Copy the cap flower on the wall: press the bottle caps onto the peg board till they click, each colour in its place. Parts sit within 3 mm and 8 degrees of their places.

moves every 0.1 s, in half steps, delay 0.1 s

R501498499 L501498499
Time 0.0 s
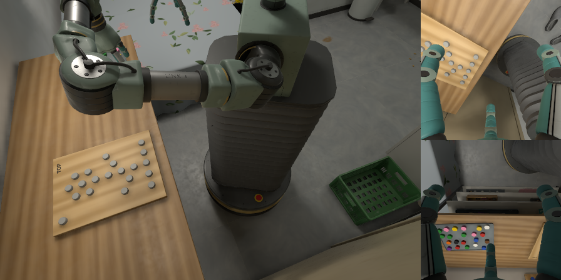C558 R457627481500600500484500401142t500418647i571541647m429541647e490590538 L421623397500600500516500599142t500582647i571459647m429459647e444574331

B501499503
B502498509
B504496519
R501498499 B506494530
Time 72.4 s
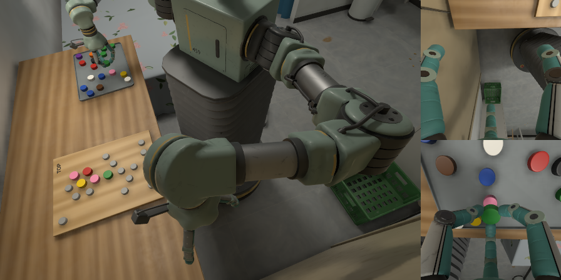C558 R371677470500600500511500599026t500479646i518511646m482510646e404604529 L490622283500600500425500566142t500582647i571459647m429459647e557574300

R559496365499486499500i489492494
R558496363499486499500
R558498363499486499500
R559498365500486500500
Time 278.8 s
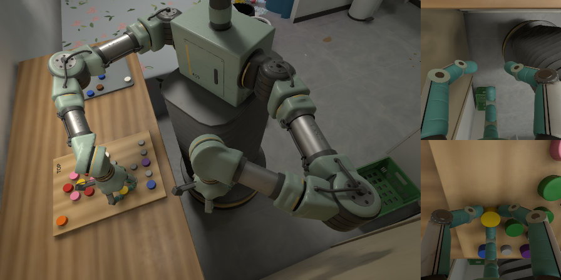C558 R417689321500600500518500598030t500478645i519511645m479512645e394611385 L496664308500600500423500564048t500532646i528484647m473484647e562612287

R495450513i501500500
R480434540500502500500
R464434572500504500500i502501501
R444448604500510500500t500497501i503502501m498501501
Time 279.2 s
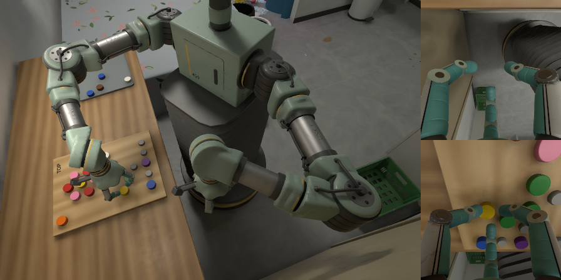C558 R415681326499600500518500598030t500477645i519511645m480513645e390605390 L496664308500600500423500564048t500532646i528484647m473484647e562612287

R435468624500512500500t500496501i504502501m497501501
R431484634500514500500i504502501
R431494634501516499500t500497501m497501501
R431498634501516499500i502501501
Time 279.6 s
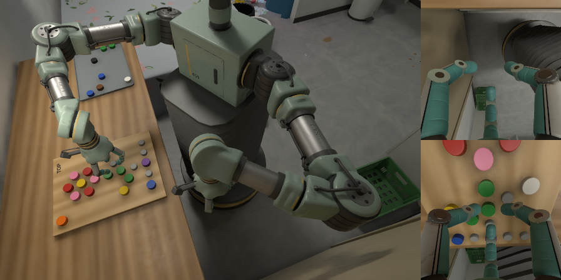C558 R405677343499600500525501597037t500474646i523513646m477513646e381601405 L496663309500600500423500564048t500532646i528484647m473484647e562612287

R431498634501516499500
R429498635500516500500
R429498635500516500500e472496639
R429498635500516500500
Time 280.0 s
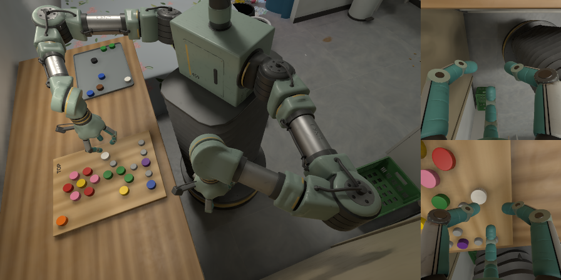C558 R393677365500600500533500594040t500472646i524514646m476514646e373601427 L496664308500600500423500564048t500532646i528484647m473484647e562612287

R431496634500514500500
R431498634503514500500
R431498631503516500500
R429498632503516500500
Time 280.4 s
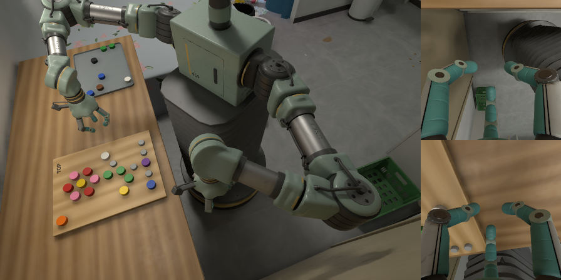C558 R380677390500600500542500591040t500472646i524514646m476514646e371602458 L496663309500600500423500564048t500532646i528484647m473484647e562612287

R432498632500516500500
R431498634500516500500
R431498634500516500500
R429498632501516501500
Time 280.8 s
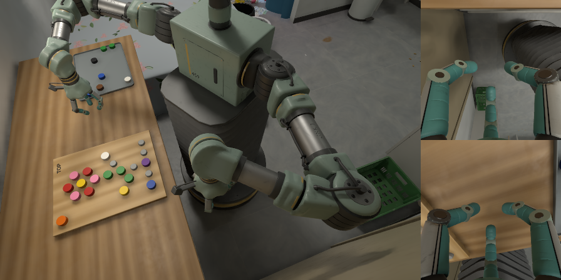C558 R369677411500600499551500586040t500472646i524514646m476514646e376607481 L496663309500600500423500564048t500532646i528484647m473484647e562612287

R431498631501514501500
R434502628501514501500
R437506623501514501500
R449516603501514501500
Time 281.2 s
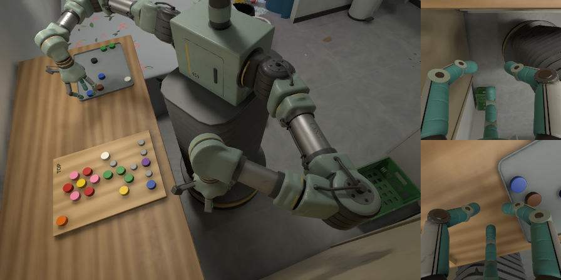C558 R357677432500600500557500582040t500472646i524514646m476514646e384615498 L495663309500600500423500564048t500532646i528484647m473484647e562612287

R462520577501512501500
R479518545
hold
hold
